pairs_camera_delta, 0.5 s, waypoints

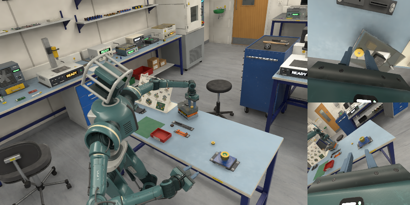R 200 347 1105, 67 -15 73, 66 57 -49, 36. L 326 35 1847, 11 86 50, -69 -30 66, 38. Base. Camera 1883, -12 -86 -50

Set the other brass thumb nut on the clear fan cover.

R: position x=+0 y=+0 z=+0 rotation rx=+0.0 ry=-0.1 rz=+0.0 | L: position x=-3 y=-22 z=-12 rotation rx=+0.0 ry=+0.0 rz=+0.1 grip=+1 | base forward=+0 left=+0 turn_left=+0.0
